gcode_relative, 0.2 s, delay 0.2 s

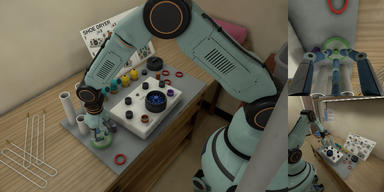R 445 249 51, 0 1 -100, 60 80 0, 24, tips 0 -20 146, 18 10 146, -17 10 146. Base. Camera 2 531 756, 44 -56 -70, -78 -62 1

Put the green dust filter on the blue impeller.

G91 G1 X0.0 Y-0.1 Z-9.4 A-0.4 B-0.3 C0.5 S24.2
